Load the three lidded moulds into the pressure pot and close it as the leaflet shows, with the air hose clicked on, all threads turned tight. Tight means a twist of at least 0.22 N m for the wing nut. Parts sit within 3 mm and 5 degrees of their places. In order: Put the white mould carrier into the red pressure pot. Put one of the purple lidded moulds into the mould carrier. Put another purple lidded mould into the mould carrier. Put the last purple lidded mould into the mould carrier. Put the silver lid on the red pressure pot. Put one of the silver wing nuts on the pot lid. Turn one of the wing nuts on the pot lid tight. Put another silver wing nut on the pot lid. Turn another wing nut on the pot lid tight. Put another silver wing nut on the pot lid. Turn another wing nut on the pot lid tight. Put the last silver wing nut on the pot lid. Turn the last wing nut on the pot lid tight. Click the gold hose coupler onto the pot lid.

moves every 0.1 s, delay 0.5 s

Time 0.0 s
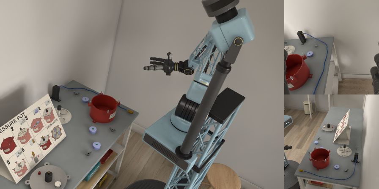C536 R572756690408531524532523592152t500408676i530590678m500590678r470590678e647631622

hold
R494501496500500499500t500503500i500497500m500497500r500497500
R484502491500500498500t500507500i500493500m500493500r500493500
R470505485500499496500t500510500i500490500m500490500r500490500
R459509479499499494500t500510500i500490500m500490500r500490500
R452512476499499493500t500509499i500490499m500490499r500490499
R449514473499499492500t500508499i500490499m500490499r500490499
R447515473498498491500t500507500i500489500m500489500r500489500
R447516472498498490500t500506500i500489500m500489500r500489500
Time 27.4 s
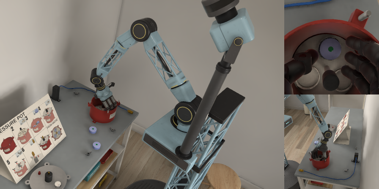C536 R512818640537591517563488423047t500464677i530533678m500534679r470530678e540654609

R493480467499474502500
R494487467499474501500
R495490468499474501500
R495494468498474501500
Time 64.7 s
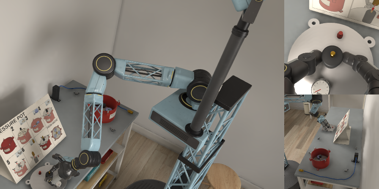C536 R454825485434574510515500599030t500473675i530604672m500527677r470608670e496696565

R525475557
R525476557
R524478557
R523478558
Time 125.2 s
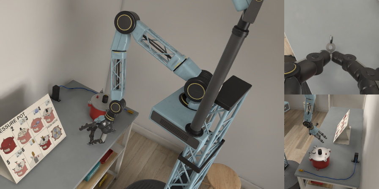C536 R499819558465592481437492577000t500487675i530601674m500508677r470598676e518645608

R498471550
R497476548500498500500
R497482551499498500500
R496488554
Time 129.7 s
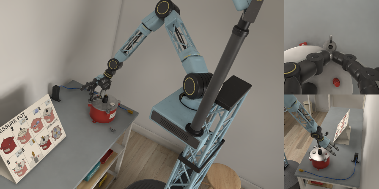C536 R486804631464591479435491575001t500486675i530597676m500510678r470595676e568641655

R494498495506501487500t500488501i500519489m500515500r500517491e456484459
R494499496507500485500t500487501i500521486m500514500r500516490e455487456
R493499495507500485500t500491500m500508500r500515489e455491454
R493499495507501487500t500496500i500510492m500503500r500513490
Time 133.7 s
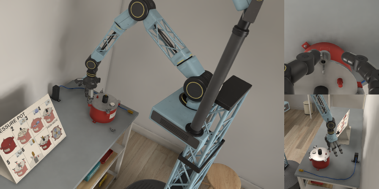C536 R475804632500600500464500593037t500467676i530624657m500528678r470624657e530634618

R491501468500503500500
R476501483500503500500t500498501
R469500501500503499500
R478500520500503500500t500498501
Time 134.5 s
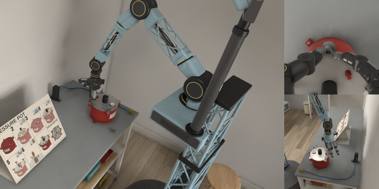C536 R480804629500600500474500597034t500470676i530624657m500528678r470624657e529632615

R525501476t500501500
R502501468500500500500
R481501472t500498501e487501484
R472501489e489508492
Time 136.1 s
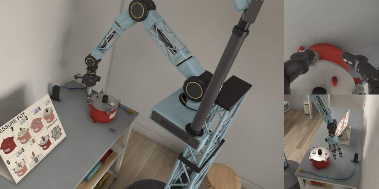C536 R475804636500600499482501598047t500457677i530624657m500528678r470624657e530634619

Rt500530493
R506501511t500531492
Rt500532491
R505501511t500532490
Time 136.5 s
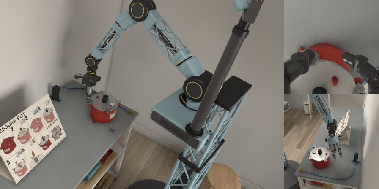C536 R476804636499600499482501598046t500458678i530624657m500528678r470624657e531634619

Rt500533489
Rt500533489
Rt500534488
Rt500534488
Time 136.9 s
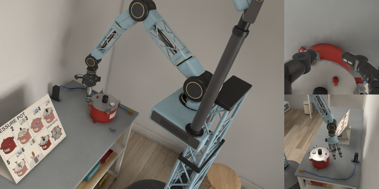C536 R476804636499600499482501598042t500462678i530624657m500528678r470624657e531635619

Rt500535487
hold
hold
R503499508t500534487
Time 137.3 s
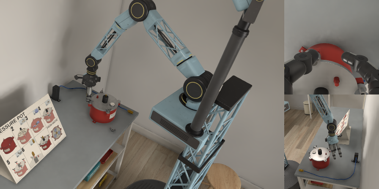C536 R476805635500600498482501598040t500465677i530624657m500528678r470624657e530635619

R500497499t500526491
R498487496501499500500t500507498m500496500
R498473497500500499500t500497500
R506462493498503498500t500492501m500496500
R514457484496505497500t500492502m500496500
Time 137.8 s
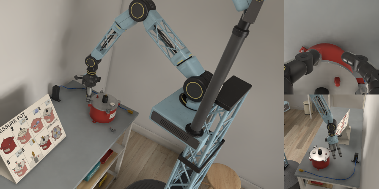C536 R476805635500600499482501598038t500467677i530624657m500528678r470624657e530634618

R522464471496507497500m500496500
R529476459497509498500t500500501m500499500
R535481454498510499500t500505499i500498502m500495498r500498502e517468480
R538478457499511500500t500502500i500501500m500499500r500501500e521466479
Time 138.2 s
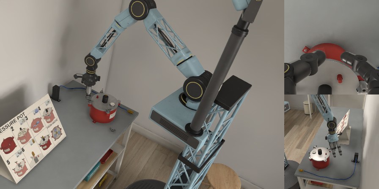C536 R476797633500600499484501599026t500475674i530624657m500525678r470624657e533627615

R543476464500510502500t500504500m500498501e524464475
R547477468501510503500t500504500m500500501e527464474
R551487472502509503500
R554501477503508504500t500505500
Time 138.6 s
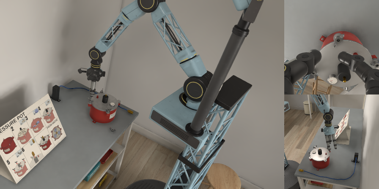C536 R486784619503600494496506600028t500470676i530624657m500522678r470624657e541612607

R548521482503507505500t500503499i500499501m500494498r500500499
R538539488504506505500t500499500m500500501r500501499
R526547493504505505500t500499500m500501500
R516546496505504506500t500500501r500505496
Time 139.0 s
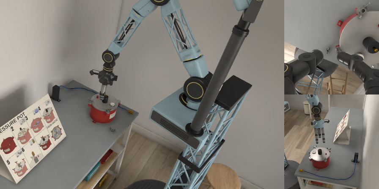C536 R506774604498600496511504599022t500474676i530625656m500520678r470624658e551597596

R513544497505504506500t500502501m500501500r500504497
R509542498505503507500r500502498
R506540499505502507500e463553509
R505540499504502507500e465555507
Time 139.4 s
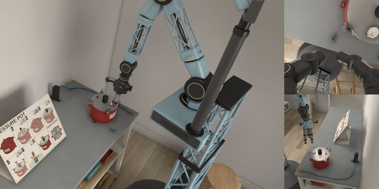C536 R525785598489599501521501598017t500477675i530625657m500518678r470622660e542604595

R503539498504502507500e468558508
R502538499505501508500e471559508
R502536500505501508500
R501531499504501507500
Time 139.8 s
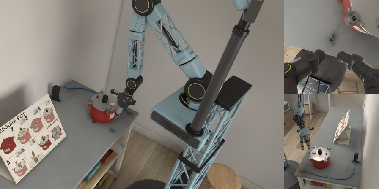C536 R530804597480598508526497597018t500478676i530624657m500519678r470625657e525625599

R500523499503501505500
R500512499
hold
hold
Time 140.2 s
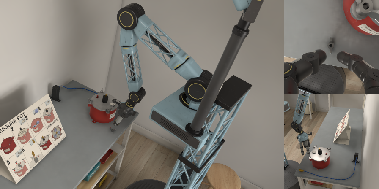C536 R531820597470594514528494596018t500478676i530624657m500519678r470623659e513650602

hold
hold
hold
R499500500
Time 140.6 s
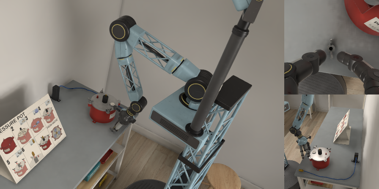C536 R531828597465592518530493595018t500478676i530624657m500519678r470623659e510660603

hold
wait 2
R501501501500499501500
R502503501500498501500
R503505501500498500500
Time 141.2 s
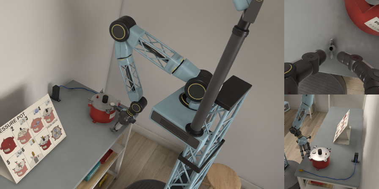C536 R531828597465592518530493595018t500478676i530624657m500519678r470623659e510660603

R503505500500498500500
R502505500500498500500
R501506500
R500506500
R500505500
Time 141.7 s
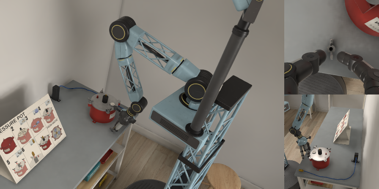C536 R531829597464592517528493596018t500478676i530624657m500519678r470623659e510662604

R500505501
R500505500
R500505500e497507496
R500504500e497505496
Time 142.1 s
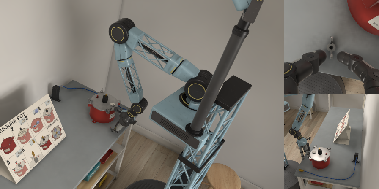C536 R532832597464592516526493596018t500478676i530624657m500519678r470623659e509665605

R500504500e499506499
R501504500
R500500501
Rt500499500
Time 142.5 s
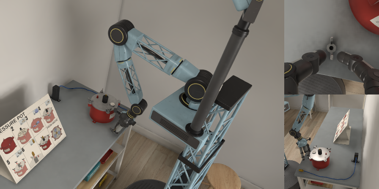C536 R532834597464592516526493596018t500478676i530624657m500519678r470623659e509667604

R500500500
hold
hold
hold
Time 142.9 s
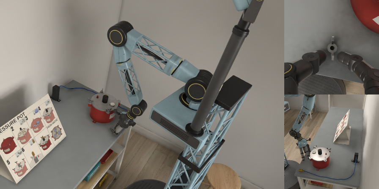C536 R532835597463592516526494596017t500479676i530624657m500519678r470623659e509668605

Rt500502500m500498500r500502498
R500499500t500505500m500495500
hold
Rt500505500m500495500
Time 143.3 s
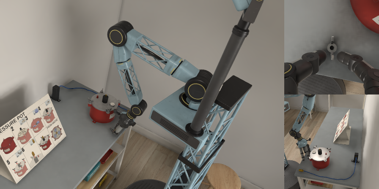C536 R532835597464592516526493596017t500478676i530624657m500519678r470623659e508668604

Rt500505500m500495500
Rt500505500m500495500
Rt500505500m500495500
Rt500505500m500495500
Rt500503499m500495498r500502498
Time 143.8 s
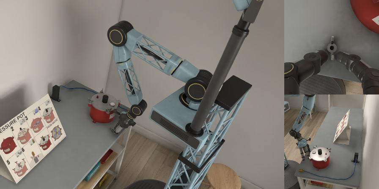C536 R532834597464592516526493596008t500483676i530624657m500515678r470622659e508668604

Rt500506496i500496503m500488494r500499501
Rt500510495i500492507m500482491r500495504
Rt500510495i500492506m500483492r500492506
Rt500511495i500492506r500491507
